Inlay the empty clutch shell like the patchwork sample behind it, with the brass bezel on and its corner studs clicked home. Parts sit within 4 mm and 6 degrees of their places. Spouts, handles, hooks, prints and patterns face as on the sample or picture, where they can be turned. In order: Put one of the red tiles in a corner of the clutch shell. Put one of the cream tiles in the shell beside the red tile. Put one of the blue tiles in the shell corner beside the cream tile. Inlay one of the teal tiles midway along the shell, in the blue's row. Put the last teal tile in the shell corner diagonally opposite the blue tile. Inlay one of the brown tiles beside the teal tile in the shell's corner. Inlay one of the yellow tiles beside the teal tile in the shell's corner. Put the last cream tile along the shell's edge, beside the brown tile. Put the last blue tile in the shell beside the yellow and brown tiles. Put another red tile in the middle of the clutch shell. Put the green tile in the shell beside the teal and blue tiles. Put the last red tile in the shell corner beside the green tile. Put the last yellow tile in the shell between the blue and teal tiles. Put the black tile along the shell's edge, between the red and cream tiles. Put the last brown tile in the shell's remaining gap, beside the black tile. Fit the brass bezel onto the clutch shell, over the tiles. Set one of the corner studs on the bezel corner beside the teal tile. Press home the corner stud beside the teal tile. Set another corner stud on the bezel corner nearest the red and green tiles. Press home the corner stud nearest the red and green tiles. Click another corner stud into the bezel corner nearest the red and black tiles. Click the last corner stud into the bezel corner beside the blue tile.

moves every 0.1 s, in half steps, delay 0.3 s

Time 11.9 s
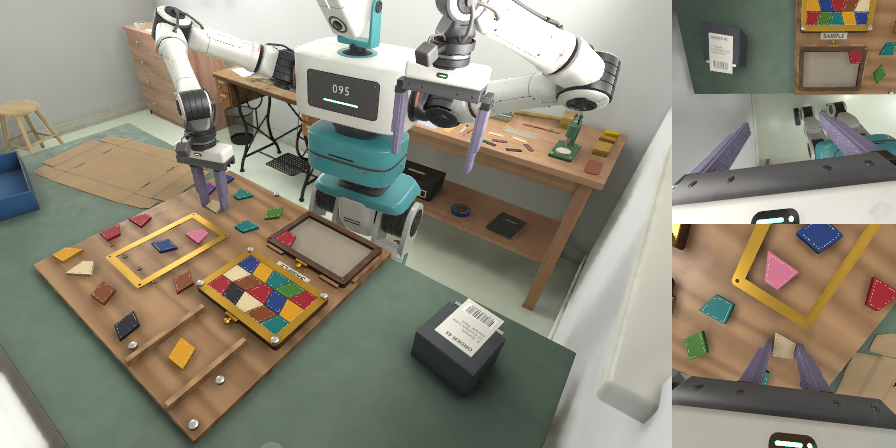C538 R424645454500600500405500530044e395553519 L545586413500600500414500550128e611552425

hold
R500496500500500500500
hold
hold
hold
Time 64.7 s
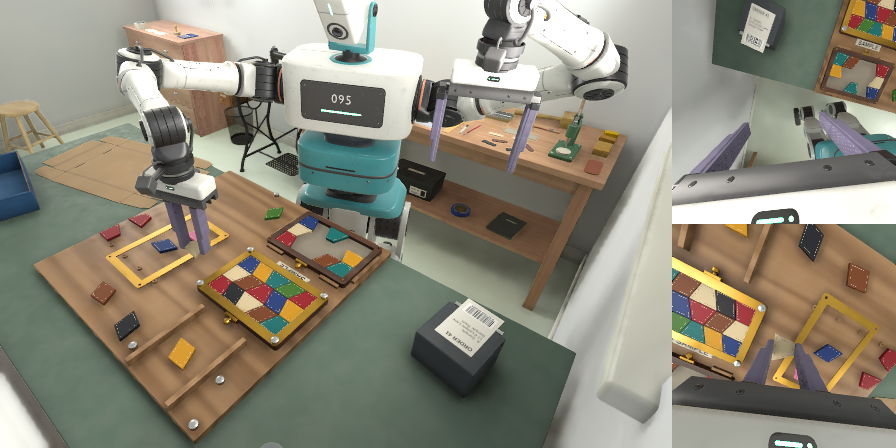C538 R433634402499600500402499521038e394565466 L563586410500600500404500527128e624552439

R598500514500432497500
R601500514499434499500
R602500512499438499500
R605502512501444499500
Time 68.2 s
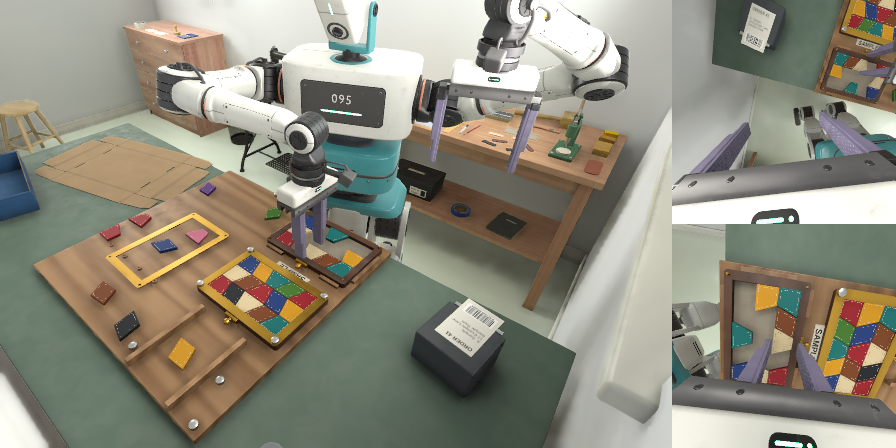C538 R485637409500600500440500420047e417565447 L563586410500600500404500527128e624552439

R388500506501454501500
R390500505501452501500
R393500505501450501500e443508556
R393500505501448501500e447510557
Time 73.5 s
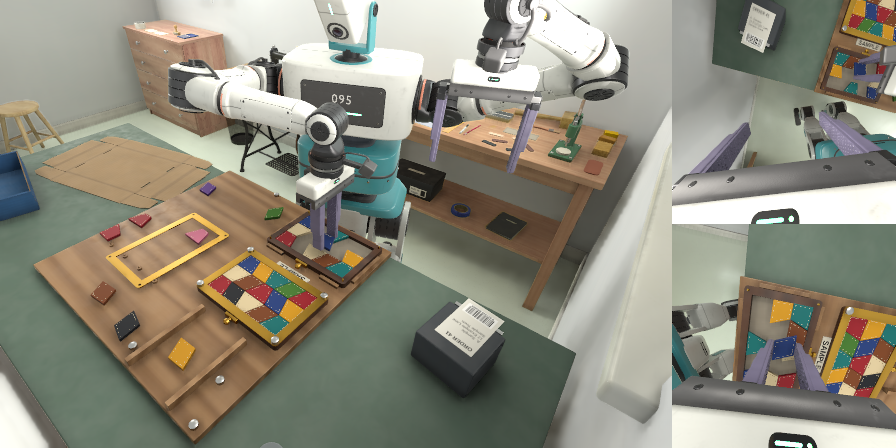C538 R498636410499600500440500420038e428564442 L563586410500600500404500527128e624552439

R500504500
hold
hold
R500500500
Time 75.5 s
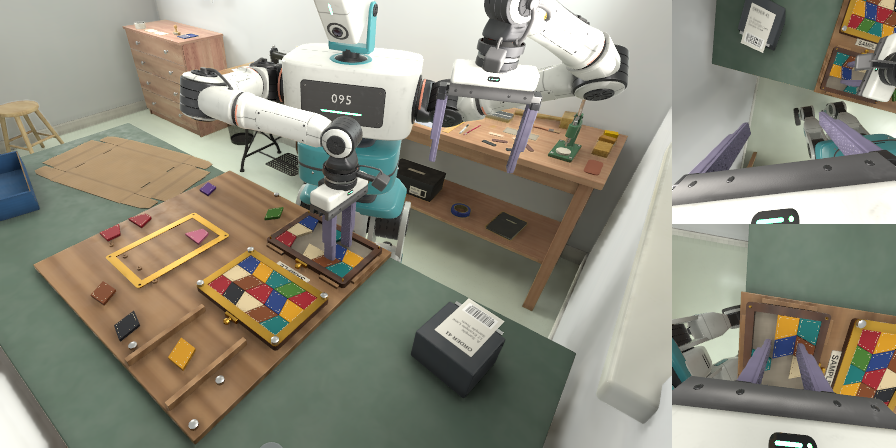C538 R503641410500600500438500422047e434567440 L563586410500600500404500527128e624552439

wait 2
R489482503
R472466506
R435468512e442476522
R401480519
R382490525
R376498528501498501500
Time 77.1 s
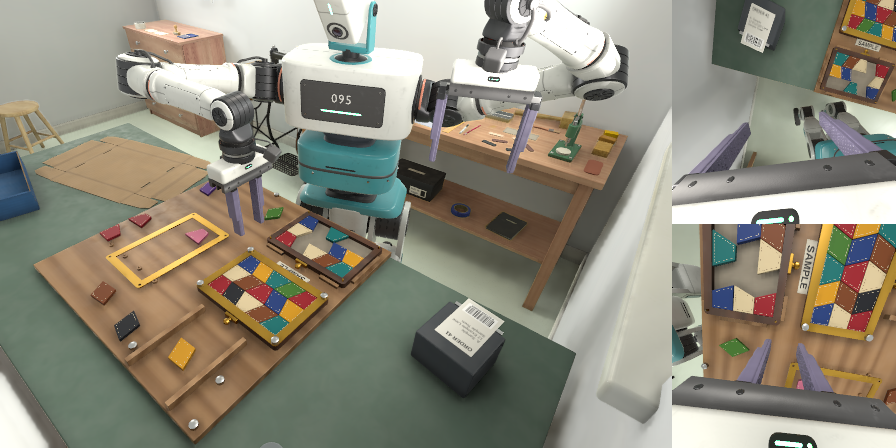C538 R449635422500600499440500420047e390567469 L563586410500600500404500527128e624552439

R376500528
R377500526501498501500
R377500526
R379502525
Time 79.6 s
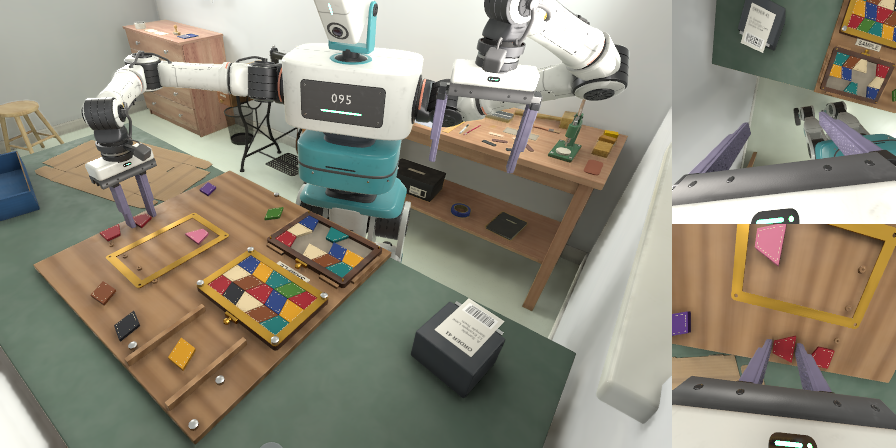C538 R383644438500600500442500419044e374579512 L563586410500600500404500527128e624552439

R500500500500500500497
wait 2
R504480499
R514460497
R548454491
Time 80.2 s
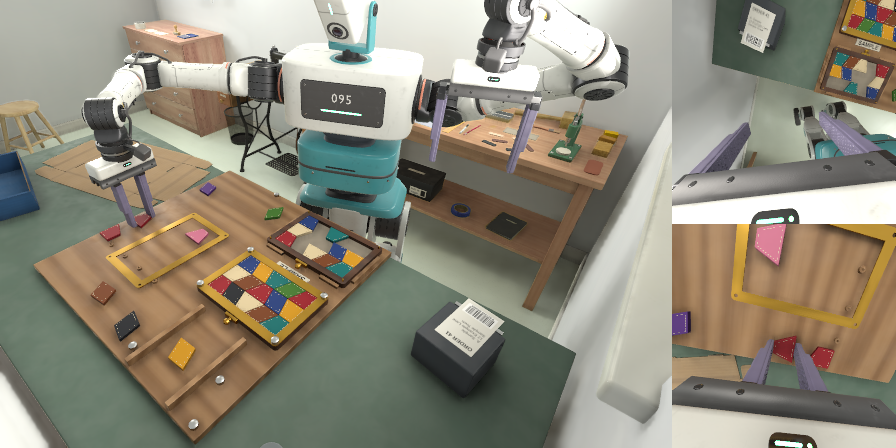C538 R383644438500600500442500419038e374579512 L563586410500600500404500527128e624552439

R583460486
R607474481
R617490480500502500500e510478443
R620500480e516474435
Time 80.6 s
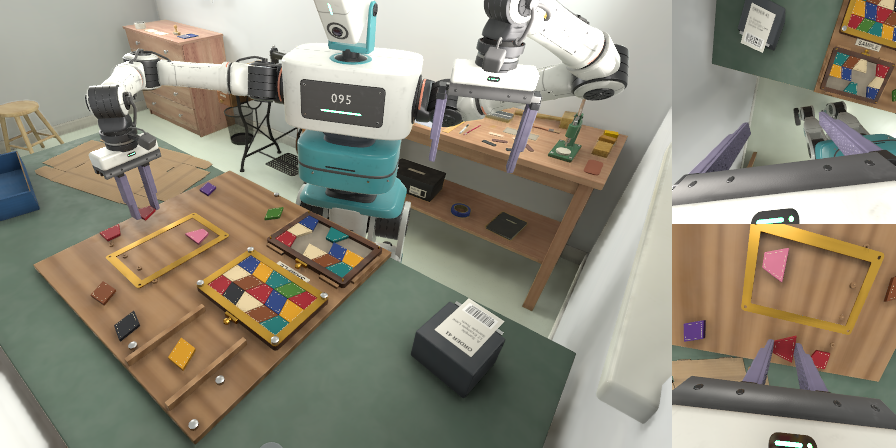C538 R390637436500600500442500419038e374577510 L563586410500600500404500527128e624552439

R620500480
R621500478500502497500
R620502480
R620502480499502499500e547476414
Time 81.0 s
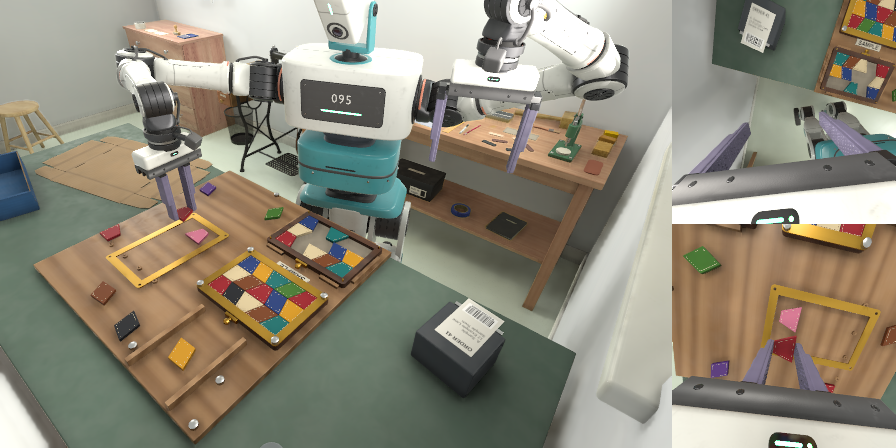C538 R415634431499600500441499419038e376572497 L563586410500600500404500527128e624552439

R618500478499502499500
R618498478
R620500480500502497500
R620500480
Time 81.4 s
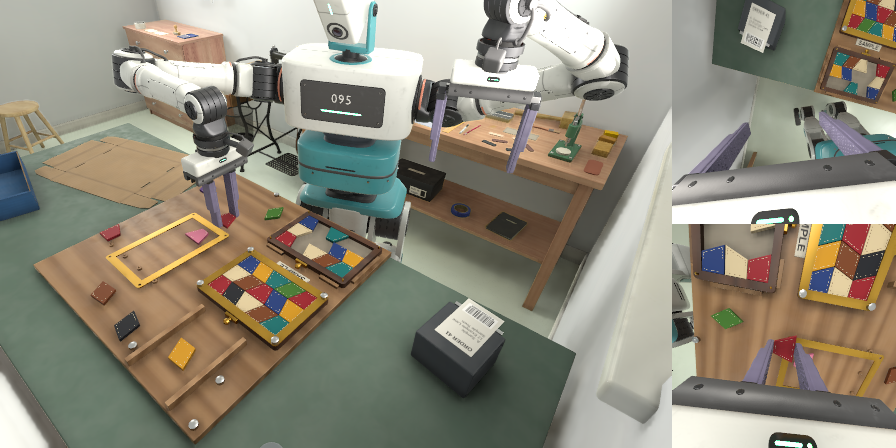C538 R441635426499600500440499420038e384568478 L563586410500600500404500527128e624552439

R618500478499502499500e588484426
R618500478e595486433
R614504480e598492442
R600510483
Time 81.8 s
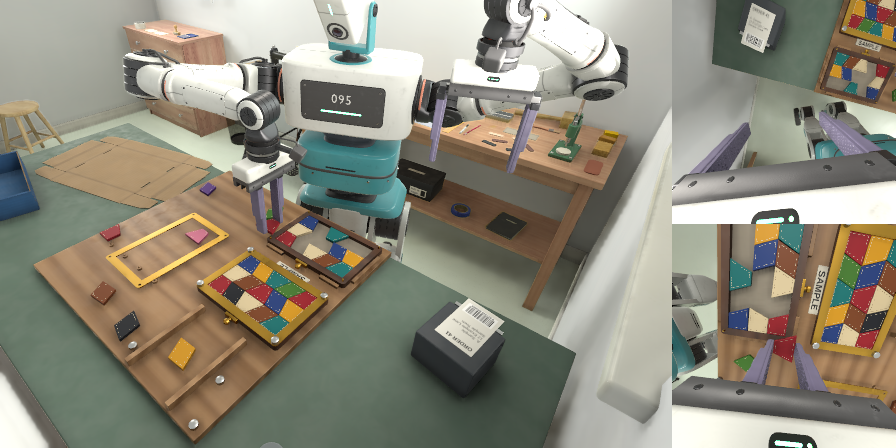C538 R467634421500600500439500421038e400564459 L563586410500600500404500527128e624552439

R578516486499502499500
R547522492
R518524495
R504514499
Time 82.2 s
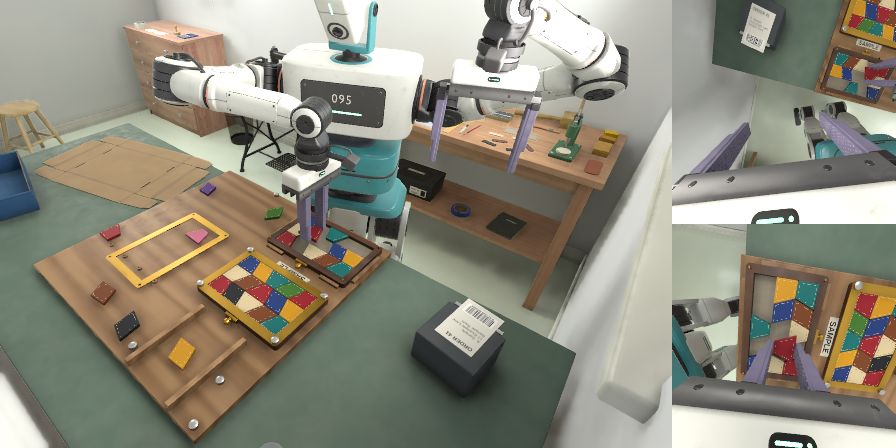C538 R491636417499600500438500421038e420562446 L563586410500600500404500527128e624552439

hold
hold
hold
hold
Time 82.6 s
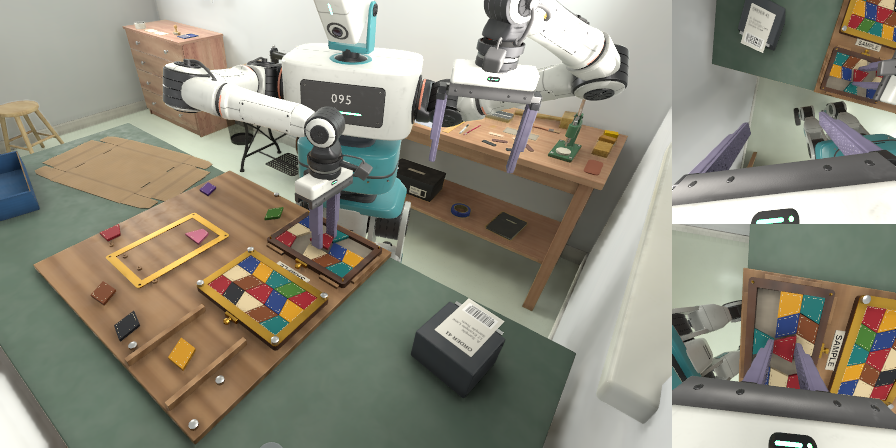C538 R495640416500600500438500422038e425564443 L563586410500600500404500527128e624552439

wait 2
R500504500
R500506500
R500508500
R500508500
R500506500
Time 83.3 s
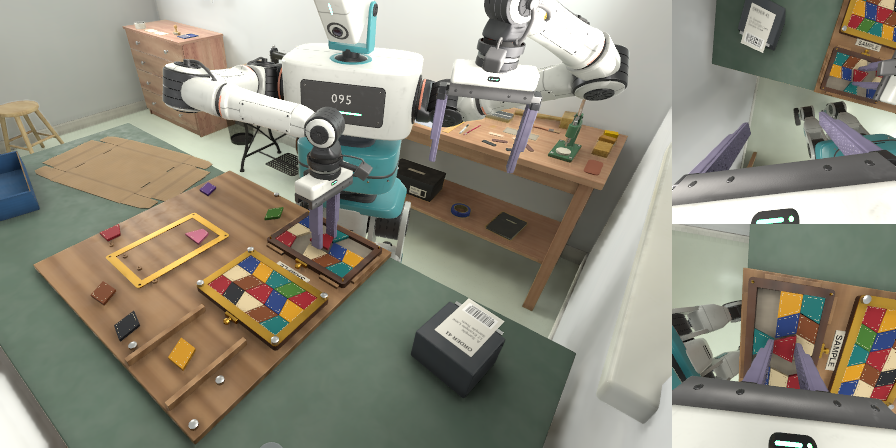C538 R495640416500600500438500422038e425565443 L563586410500600500404500527128e624552439

R501504499500500500510
R501502499500500500509
R500500500
hold
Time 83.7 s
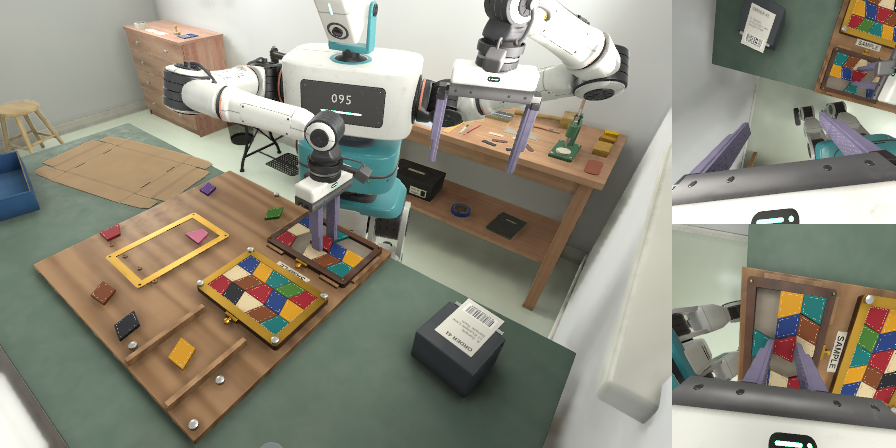C538 R495641416500600500438500422038e425565443 L563586410500600500404500527128e624552439

hold
hold
R493482507500496500500
R480466517500490500500
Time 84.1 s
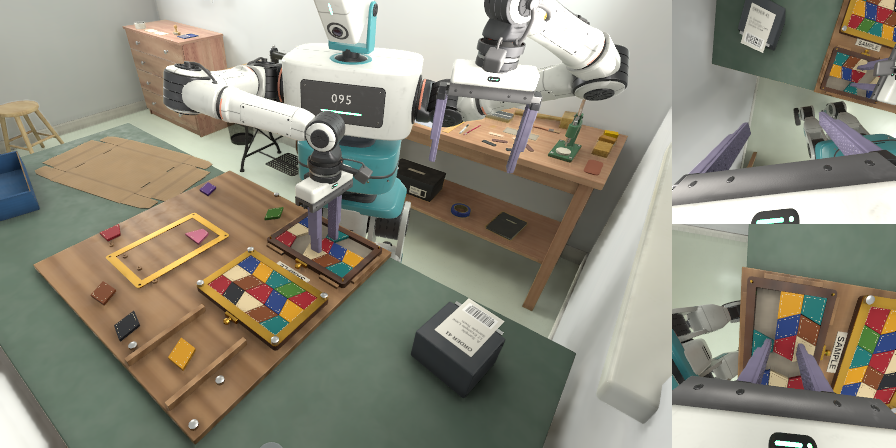C538 R495642416500600500438500422047e426565443 L563586410500600500404500527128e624552439

R458468537500472500500
R436480558501452501500
R425490566501436501500
R425498566501430499500
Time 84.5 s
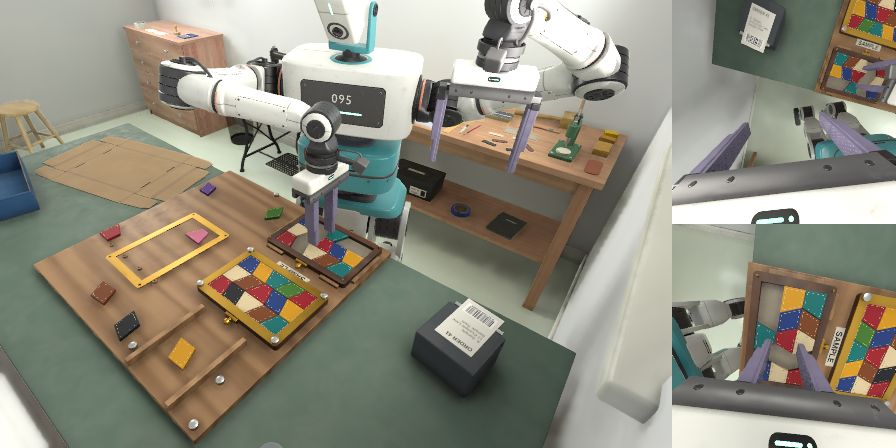C538 R492637419500600499442500418047e423564444 L563586410500600500404500527128e624552439

R425502569503428500500
R426504568501430501500
R433508561501442501500e436512558
R441514552501458501500
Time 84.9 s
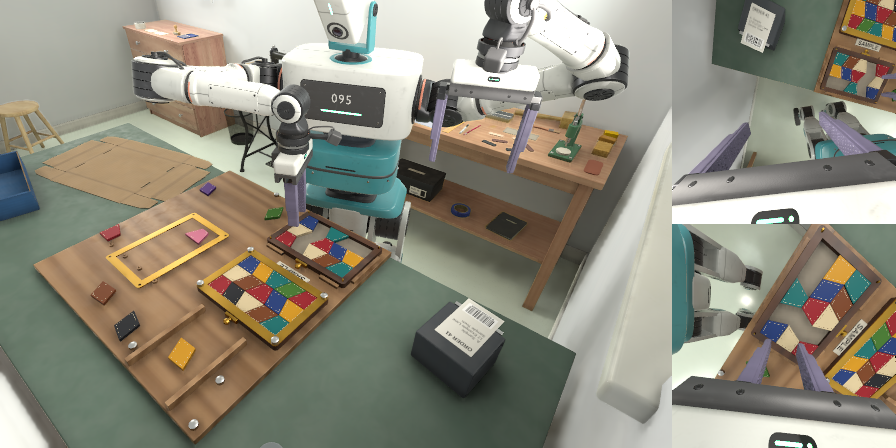C538 R477635433501600499486499401047e407564453 L563586410500600500404500527128e624552439

R462520533501478501500
R483522517
R496516507
R499506501501500501500
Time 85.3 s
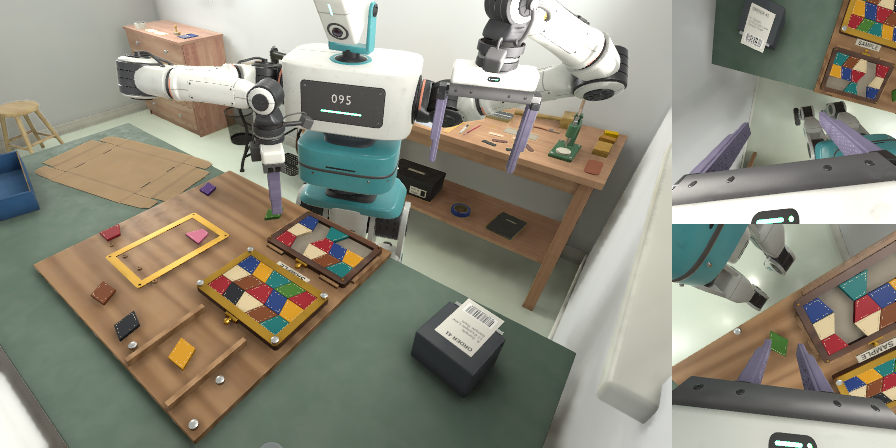C538 R463637445500600499524499403047e392568466 L563586410500600500404500527128e624552439

hold
hold
hold
R501510499500500500497
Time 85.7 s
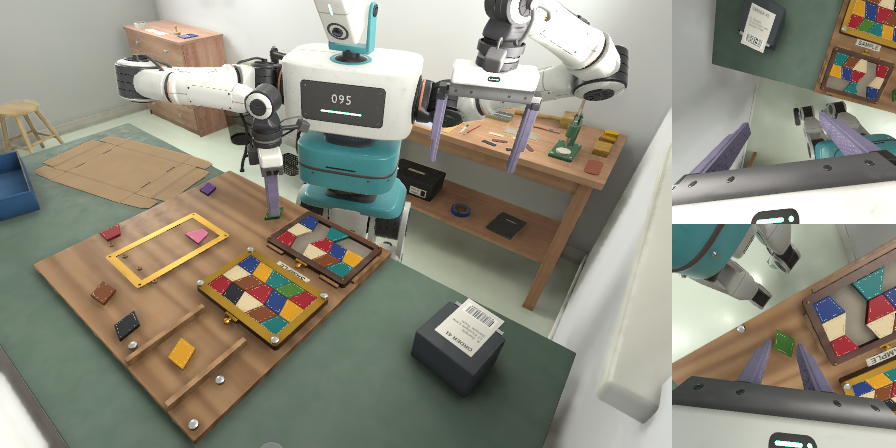C538 R462640447500600500526500403047e390570468 L563586410500600500404500527128e624552439

R503520500
R501522501
R500516500
R500510500
hold
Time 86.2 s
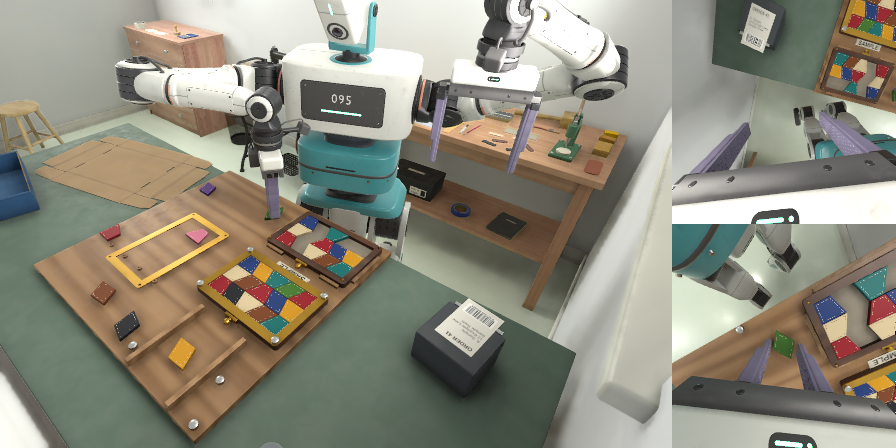C538 R462642447500600500526500403047e391571467 L563586410500600500404500527128e624552439

R500500500
R500498500500500500492
hold
hold
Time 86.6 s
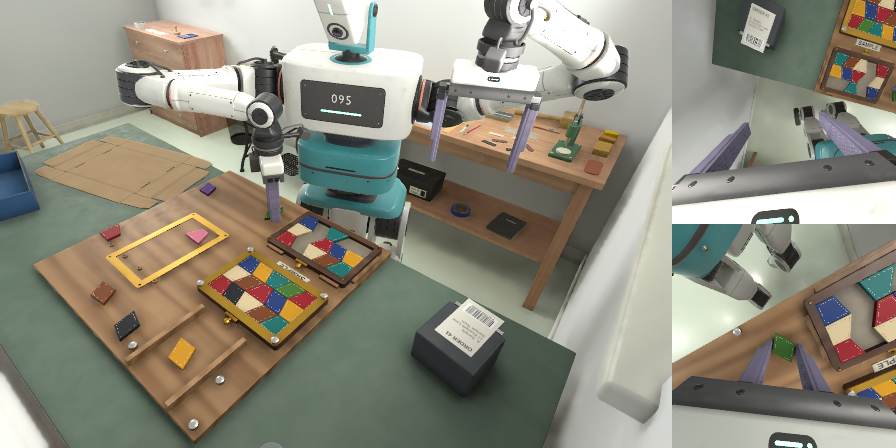C538 R463645447500600500526500403044e391572467 L563586410500600500404500527128e624552439

hold
R503480497500502500497
R510460493500506500500
R539456477500520500500
R569462461500536500500e563464444
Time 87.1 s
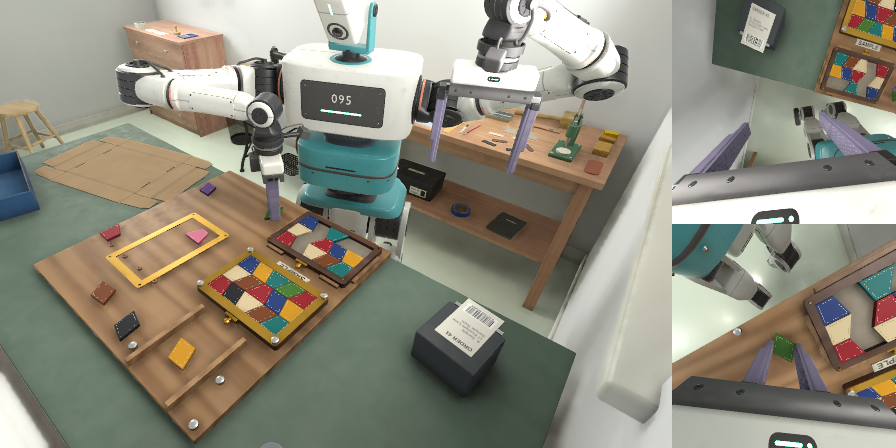C538 R463644447500600500526500403038e391572467 L563586410500600500404500527128e624552439

R585476449500548500500e579466435
R588490446500556500500e584476439
R588498446499560499500e585484446
R590502445499560499500e587488453
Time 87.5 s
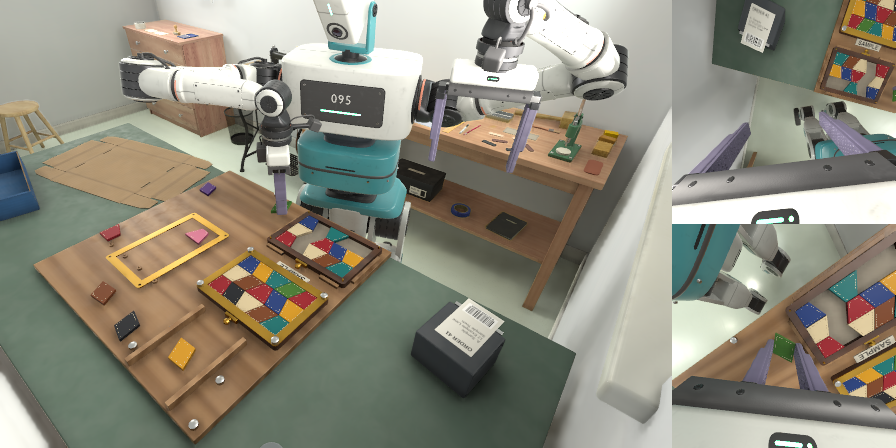C538 R473635440499600500506500400038e403564457 L563586410500600500404500527128e624552439

R590502445499558499500
R588504446499552499500
R580510452496542499500
R564518459496530499500
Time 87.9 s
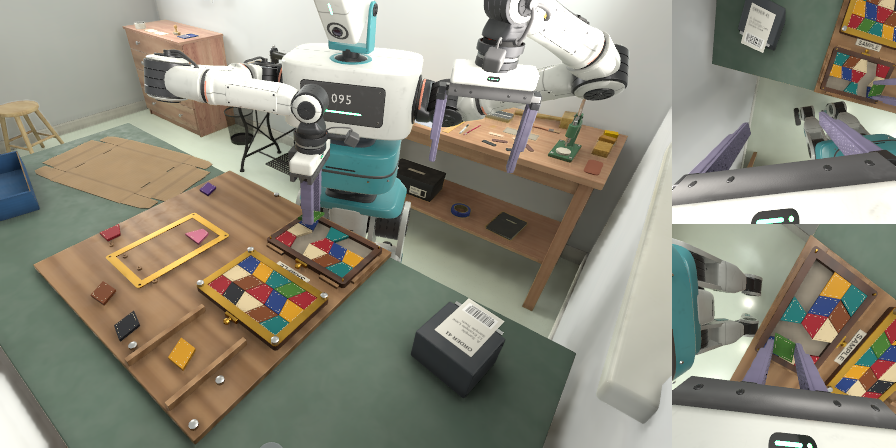C538 R489634430499600501468501405038e417562448 L563586410500600500404500527128e624552439

R539524474499516499500
R517524488
R504516496
hold
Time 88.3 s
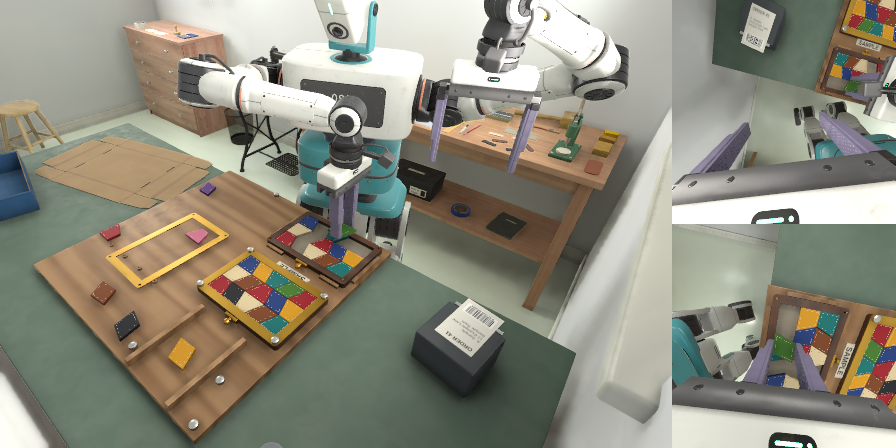C538 R506636419499600500439500420038e435562441 L563586410500600500404500527128e624552439

hold
hold
hold
hold
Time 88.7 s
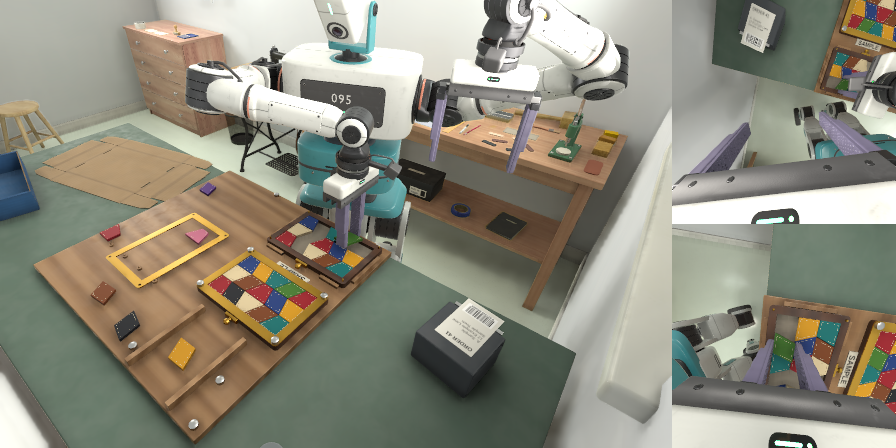C538 R508640418500600500438500422038e438564440 L563586410500600500404500527128e624552439

hold
R500502500
R500506500
R501508501
R501508501
R499506501
R499502501500500500510
R500500500500500500509
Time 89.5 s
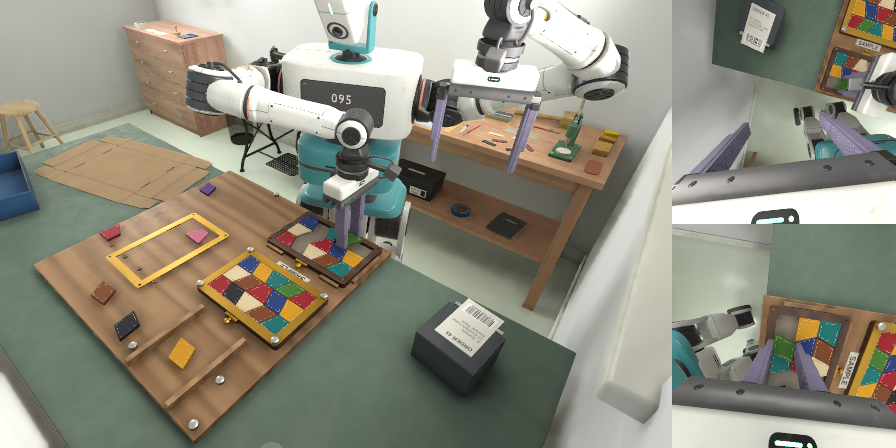C538 R509641418500600500438500422038e438565440 L563586410500600500404500527128e624552439

R500500500
hold
hold
hold
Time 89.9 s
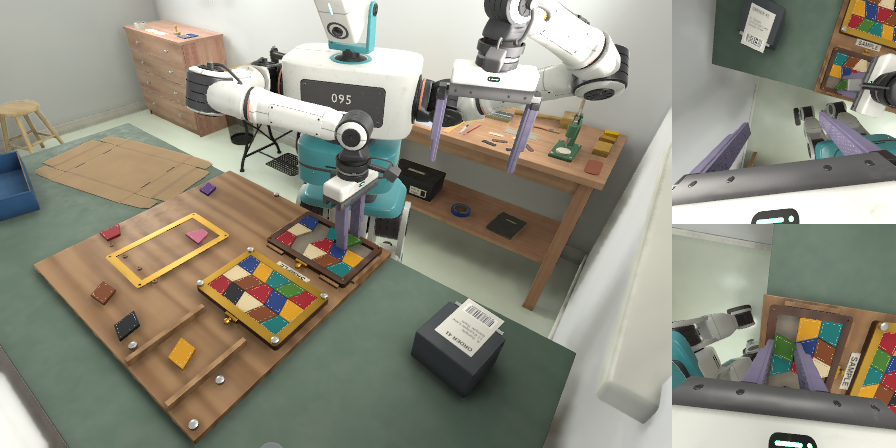C538 R509641418500600500438500422038e438565440 L563586410500600500404500527128e624552439

hold
hold
R490482499500502500500
R475468500500504500500
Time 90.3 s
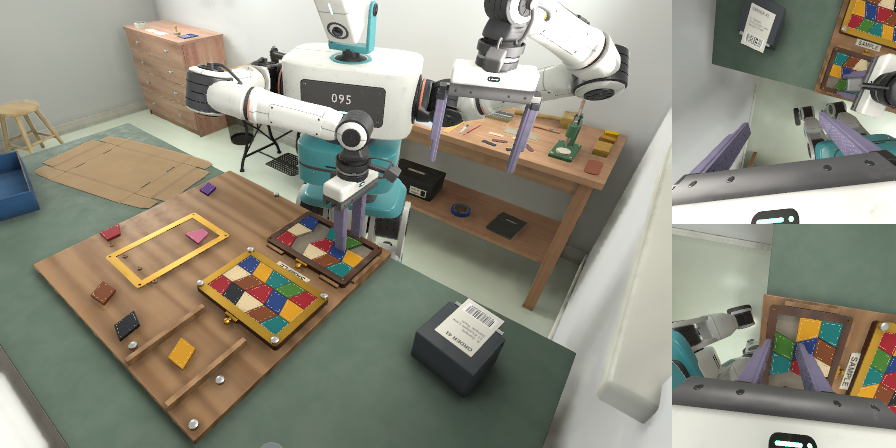C538 R508641418500600500438500422047e438565440 L563586410500600500404500527128e624552439

R439468502500512500500
R405480503500522500500
R387490505500530500500
R383498503500534500500
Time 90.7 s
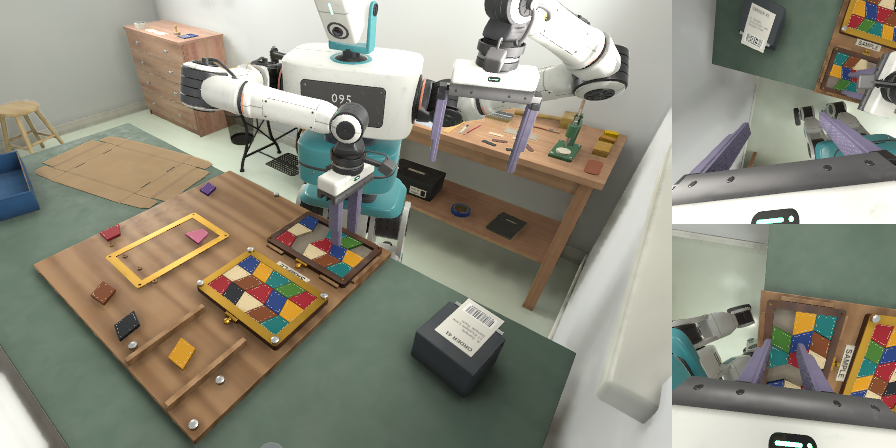C538 R502636418500600500434500425047e431562442 L563586410500600500404500527128e624552439

R383500503500538500500
R384500505501540501500e415496559
R384500505501542501500
R387500505501544501500
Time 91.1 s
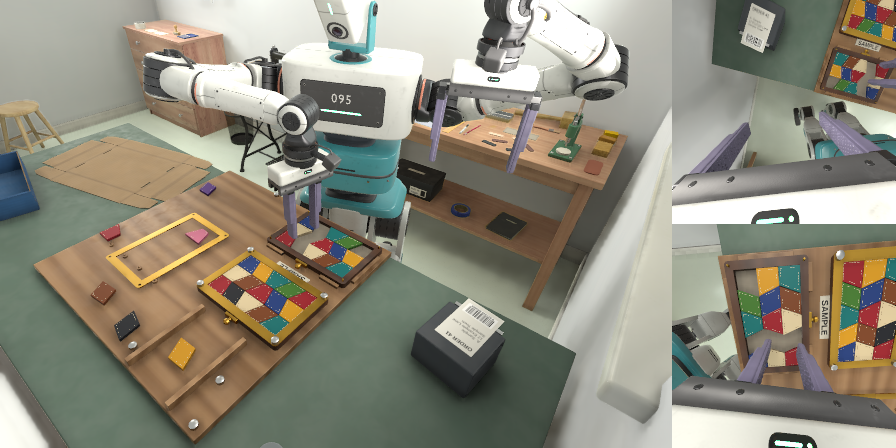C538 R480635419501600500420500440047e414561449 L563586410500600500404500527128e624552439

R388500503501546501500
R388500503500546503500
R387500502500546503500
R387500505501546501500e454510567
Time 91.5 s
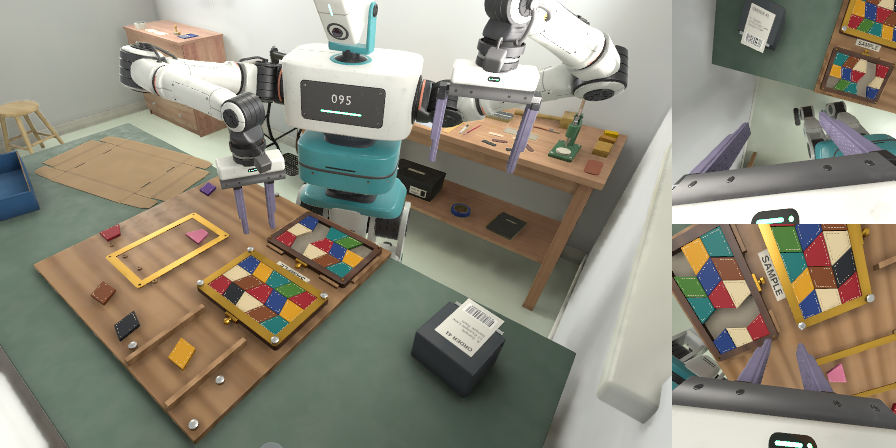C538 R452635421501600500404501474047e393563467 L563586410500600500404500527128e624552439

R387500505501548501500e462508566
R387500502500546503500e467510563
R387500502500544503500
R385500503501544501500
